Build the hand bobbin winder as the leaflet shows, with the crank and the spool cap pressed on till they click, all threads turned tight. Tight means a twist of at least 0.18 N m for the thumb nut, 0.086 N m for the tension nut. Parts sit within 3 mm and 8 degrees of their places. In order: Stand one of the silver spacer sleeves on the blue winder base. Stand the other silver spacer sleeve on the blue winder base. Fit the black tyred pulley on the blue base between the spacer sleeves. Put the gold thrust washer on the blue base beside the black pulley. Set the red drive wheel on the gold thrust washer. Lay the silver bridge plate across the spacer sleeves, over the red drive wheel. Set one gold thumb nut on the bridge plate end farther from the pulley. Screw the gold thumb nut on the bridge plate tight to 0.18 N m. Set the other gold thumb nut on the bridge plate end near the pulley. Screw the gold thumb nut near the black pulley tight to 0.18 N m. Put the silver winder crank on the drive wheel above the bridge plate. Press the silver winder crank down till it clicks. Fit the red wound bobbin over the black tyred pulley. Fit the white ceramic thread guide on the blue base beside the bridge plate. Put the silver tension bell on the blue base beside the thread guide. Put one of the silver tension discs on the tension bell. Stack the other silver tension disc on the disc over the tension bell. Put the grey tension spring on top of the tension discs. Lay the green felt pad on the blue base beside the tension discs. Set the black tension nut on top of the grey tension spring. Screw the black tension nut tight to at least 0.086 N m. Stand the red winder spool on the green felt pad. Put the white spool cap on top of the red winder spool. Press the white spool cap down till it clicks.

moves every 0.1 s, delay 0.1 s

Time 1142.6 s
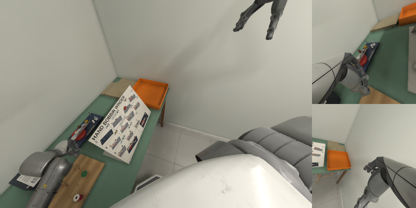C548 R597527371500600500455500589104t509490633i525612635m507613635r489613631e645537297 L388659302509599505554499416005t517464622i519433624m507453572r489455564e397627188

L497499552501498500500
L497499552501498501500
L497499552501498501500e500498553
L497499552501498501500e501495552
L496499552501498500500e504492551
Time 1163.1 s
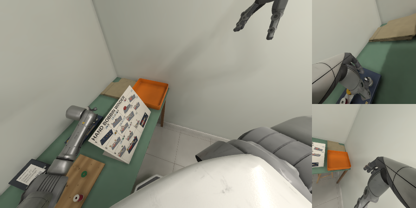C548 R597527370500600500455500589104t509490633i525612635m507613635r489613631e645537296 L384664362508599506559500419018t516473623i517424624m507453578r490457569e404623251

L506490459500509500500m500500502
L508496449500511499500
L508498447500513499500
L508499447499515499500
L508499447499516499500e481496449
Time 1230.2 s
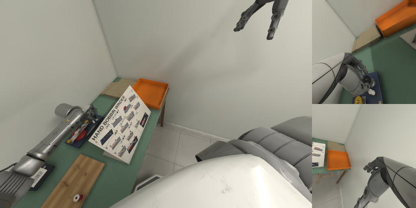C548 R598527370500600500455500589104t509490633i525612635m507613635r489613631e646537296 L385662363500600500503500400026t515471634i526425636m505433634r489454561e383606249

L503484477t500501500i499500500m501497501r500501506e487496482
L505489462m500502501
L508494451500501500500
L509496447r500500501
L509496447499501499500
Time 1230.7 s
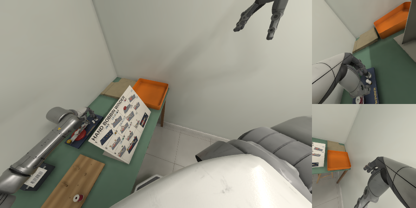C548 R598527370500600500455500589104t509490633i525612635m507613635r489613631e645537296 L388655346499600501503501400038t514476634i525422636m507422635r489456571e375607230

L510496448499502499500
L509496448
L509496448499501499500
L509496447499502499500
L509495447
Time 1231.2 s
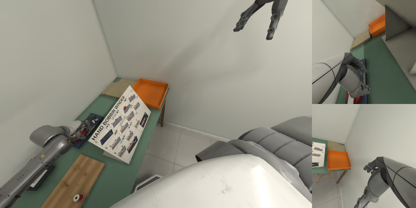C548 R598527371500600500455500589104t509490633i525612635m507613635r489613631e645537296 L393653321500600501501501400038t514476634i525422636m507422635r489457571e372606209

L509498447499502500500
L509502447
L509505447499501499500
L509507447499501499500
L509507448499502500500
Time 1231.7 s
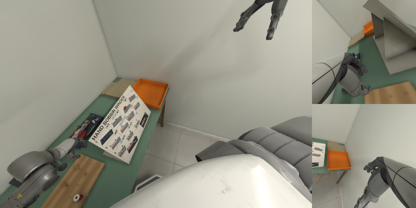C548 R598527371500600500455500589104t509490633i525612635m507613635r489613631e645537297 L399653293500600501498501400038t514476634i525422636m507422635r489457571e373601183

L510506448
L510506448
L510506447500501499500
L509506449
L508506451499501500500
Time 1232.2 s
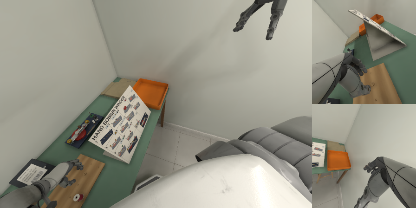C548 R597527371500600500455500589104t509490633i525612635m507613635r489613631e645537297 L404656266500600501495501400038t514476634i525422636m507422635r489457571e380591157

L507507459499501500500
L505509470
L503511482
L501512492
L500509497
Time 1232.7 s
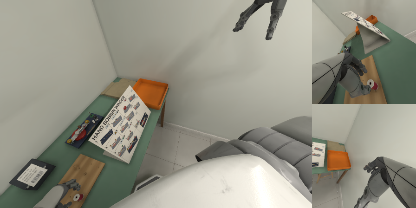C548 R597527371500600500455500589104t509490633i525612635m507613635r489613631e645537297 L407660248500600500494500400038t514476634i525422636m507422635r489457571e388582142

L500504500
L500501500
hold
hold
L499505498
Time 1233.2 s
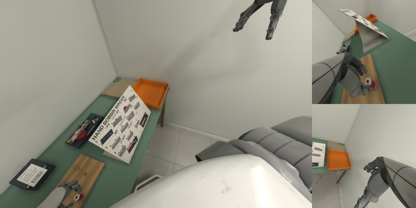C548 R597527371500600500455500589104t509490633i525612635m507613635r489613631e645537297 L408663247500600500494500400038t514476634i525422636m507422635r489457571e389584141

L499511498
L499513499501501500500
L500513499
L500511499500500500500
L500509498
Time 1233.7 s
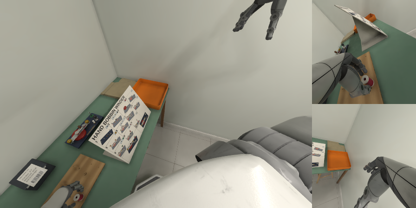C548 R597527371500600500455500589104t509490633i525612635m507613635r489613631e645537297 L408669247500600500494500400038t514476634i525422636m507422635r489457571e391588142

L500504499
hold
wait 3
Lt500499500i500502500m500502500
Lt501496500i500506500m500505500
Lm500505500
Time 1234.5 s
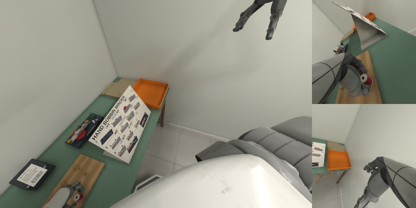C548 R597527371500600500455500589104t509490633i525612635m507613635r489613631e645537297 L408670247500600500494500400036t514475634i525423636m507423635r489457571e392588142

Lt501496500i500506500m500505500
Lt500497500i500506500m500505500
Lt500497500i500506500m500505500
Lt501497501i500506500m500505500
Lt500499500m500505500
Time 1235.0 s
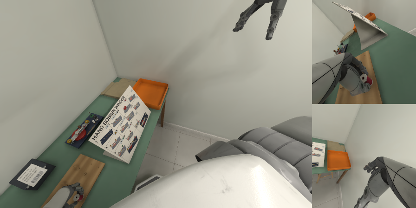C548 R597527371500600500455500589104t509490633i525612635m507613635r489613631e645537297 L408670247500600500494500400022t515470634i525433636m507432636r489457571e392588142

Li500502499m500501499
Lt501493498i500503498m500502498r500500499
Lt501488497i499505498m500503498r500500497
Lt501487497m500505499
Lt501488497i499506498r500500497
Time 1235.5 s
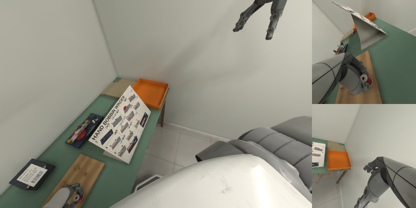C548 R597527371500600500455500589104t509490633i525612635m507613635r489613631e645537297 L408671247500600500494500400020t515469634i526434635m507432635r489456569e392588142

Lt501489497i499507498m500506498r500500497
Lt501489497r500500497
Lt501489497r500500497
L500500500t501489497r500499497
hold
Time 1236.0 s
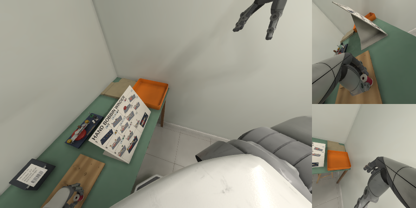C548 R597527371500600500455500589104t509490633i525612635m507613635r489613631e645537297 L408671247500600500494500400019t515469634i526435635m507433635r489456564e392589142

Lt501489497r500499497
hold
L500497499
L500492499t501489497r500498499
L499488503
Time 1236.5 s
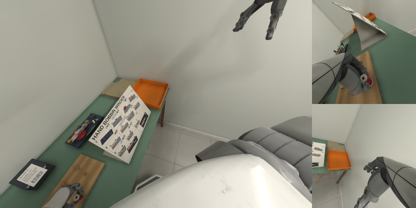C548 R597527371500600500455500589104t509490633i525612635m507613635r489613631e645537297 L408670247500600500494500400019t515469634i526435635m507433635r489455561e392588142

L497484510e486493509
L493484522
L489486536
L486488545
L486488548
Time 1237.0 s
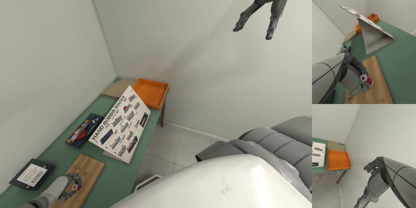C548 R597527371500600500455500589104t509490633i525612635m507613635r489613631e645537297 L404662259500600500494500400019t515469634i526435635m507433635r489453560e384588150

L486487549
L486487549
L486487548
L486487548
L487487548
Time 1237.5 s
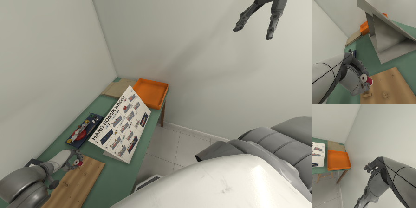C548 R597527371500600500455500589104t509490633i525612635m507613635r489613631e645537297 L396656288500600499494499400019t515469634i526435635m507433635r489453560e370595179

L486486548
L486488548
L486489549
L486492549
L486494549
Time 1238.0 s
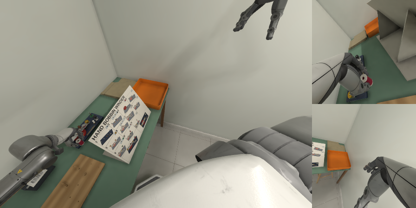C548 R598527371500600500455500589104t509490633i525612635m507613635r489613631e645537296 L388650315500600499493499400019t515469634i526435635m507433635r489453560e366597204

L486495549
L486496549
L485497549
L485497549
L486498549
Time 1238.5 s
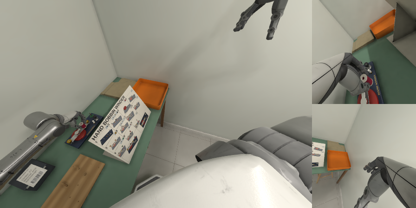C548 R598527371500600500455500589104t509490633i525612635m507613635r489613631e645537296 L381649340500600499493499400019t515469634i526435635m507433635r489453560e367597225

L486498548
L485498547
L486499546
L488501539
L491504528
